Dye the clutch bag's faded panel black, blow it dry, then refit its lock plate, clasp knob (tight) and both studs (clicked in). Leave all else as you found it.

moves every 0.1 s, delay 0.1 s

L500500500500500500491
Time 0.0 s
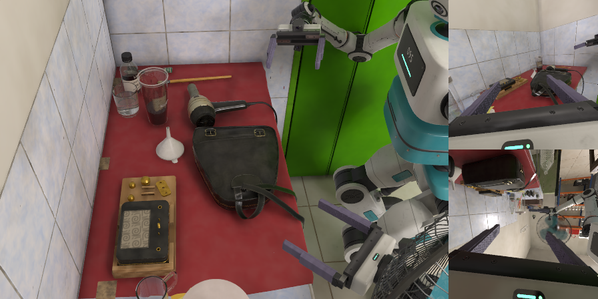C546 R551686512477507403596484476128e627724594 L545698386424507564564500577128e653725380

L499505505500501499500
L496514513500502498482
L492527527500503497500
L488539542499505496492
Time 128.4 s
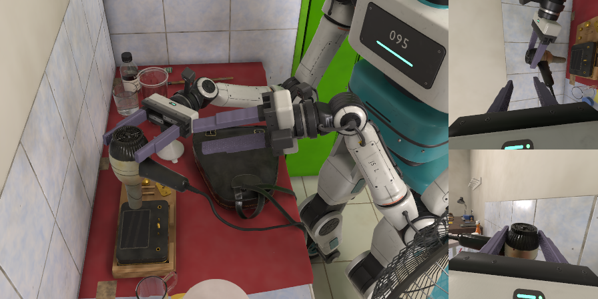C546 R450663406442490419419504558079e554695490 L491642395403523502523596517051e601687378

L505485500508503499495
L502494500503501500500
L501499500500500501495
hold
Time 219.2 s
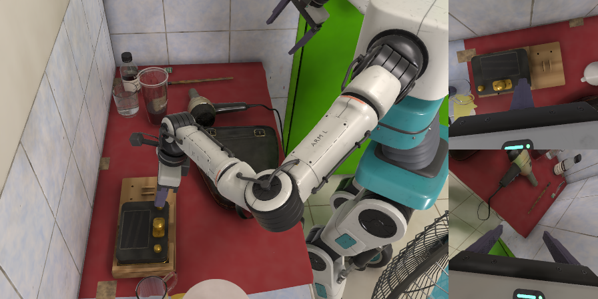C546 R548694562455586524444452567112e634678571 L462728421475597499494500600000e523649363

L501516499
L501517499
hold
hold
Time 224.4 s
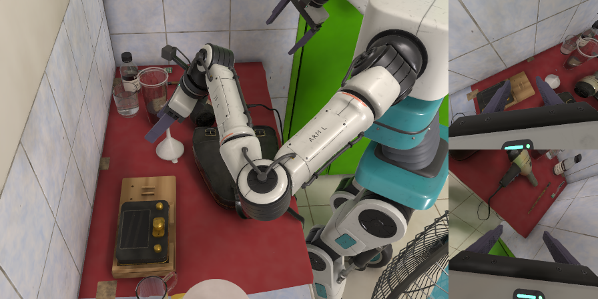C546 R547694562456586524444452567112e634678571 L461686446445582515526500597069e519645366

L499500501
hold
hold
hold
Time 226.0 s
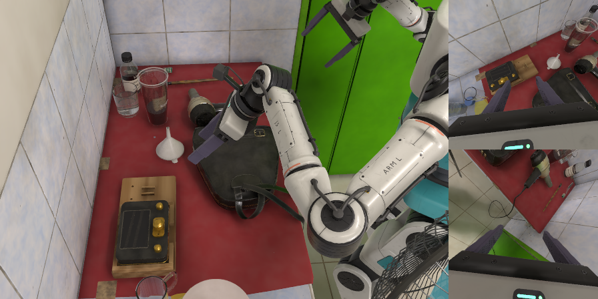C546 R575693544455586524444452567112e660678554 L488685428445582515526500596069e545646348

hold
hold
hold
hold
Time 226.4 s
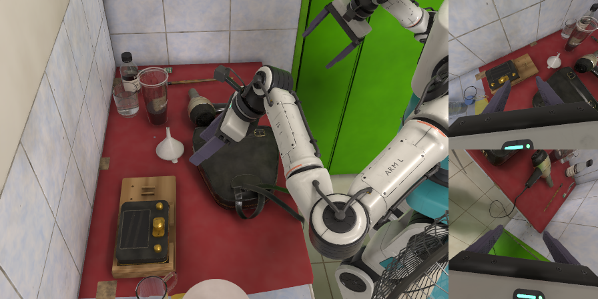C546 R574694544456586524443452567112e661678553 L488686428445582515526500596069e547646348

hold
hold
hold
hold
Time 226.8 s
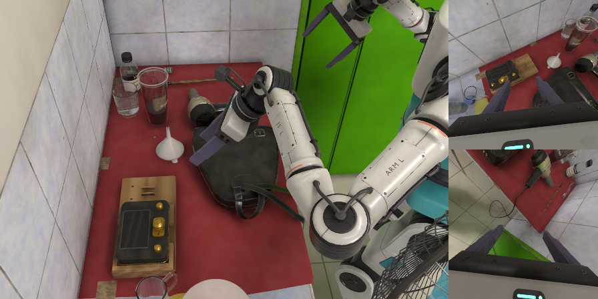C546 R574694544456586524443452567112e661678553 L488686428445582515526500597069e547646348

hold
hold
hold
hold
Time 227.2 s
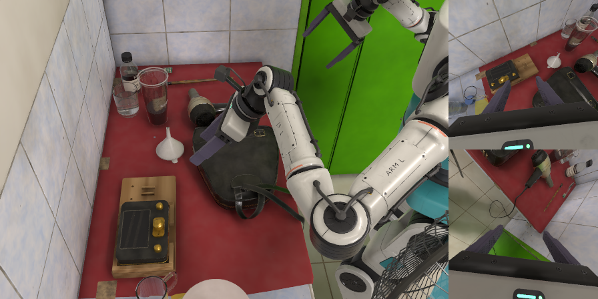C546 R574694544456586524443452567112e661678553 L488686428445582515526500597069e547646348

hold
hold
hold
hold
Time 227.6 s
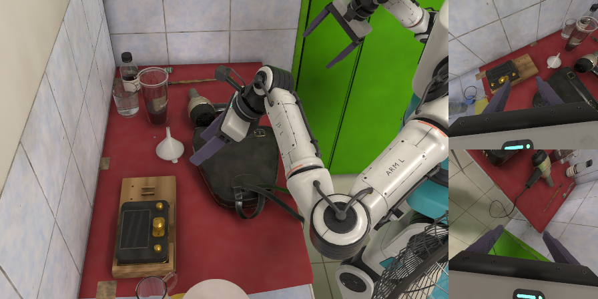C546 R574694544456586524443452567112e661678553 L488686428445582515526500597069e547646348

hold
hold
hold
hold
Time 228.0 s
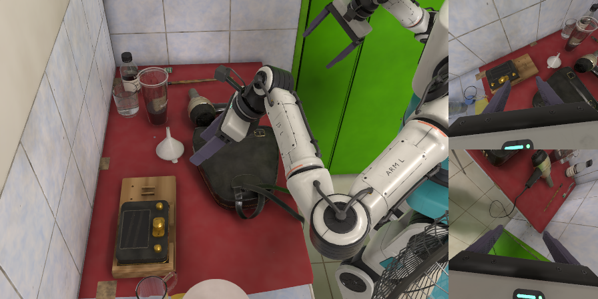C546 R574694544456586524443452567112e661678553 L488686428445582515526500597069e547646348

hold
hold
hold
hold
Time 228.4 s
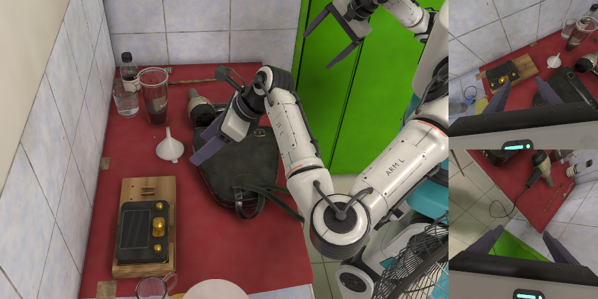C546 R574694544456586524443452567112e661678553 L488686428445582515526500597069e547646348

hold
hold
hold
hold
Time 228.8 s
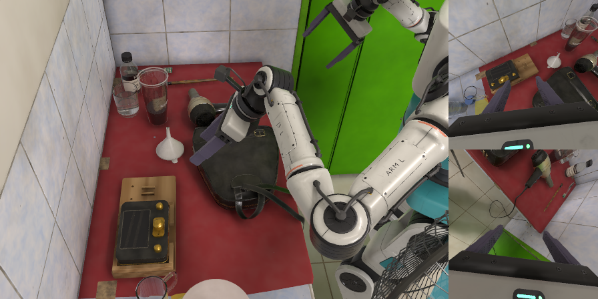C546 R574694544456586524443452567112e661678553 L488686428445582515526500597069e547646348

hold
hold
hold
hold
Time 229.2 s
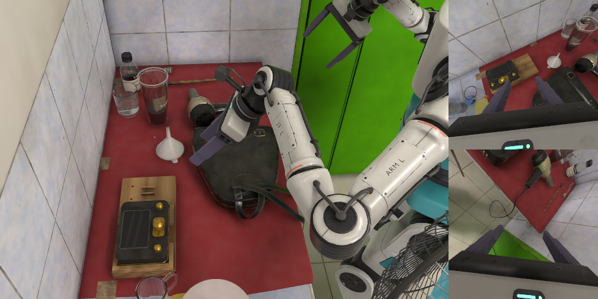C546 R574694544456586524443452567112e661678553 L488686428445582515526500597069e547646348

hold
hold
hold
hold
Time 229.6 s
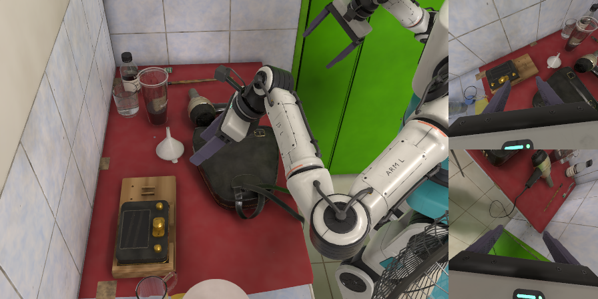C546 R574694544456586524443452567112e661678553 L488686428445582515526500597069e547646348

hold
hold
hold
hold
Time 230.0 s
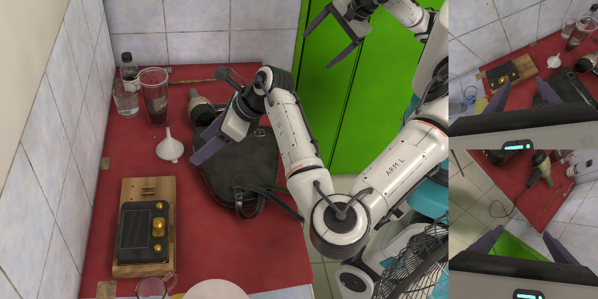C546 R574694544456586524443452567112e661678553 L488686428445582515526500597069e547646348

done
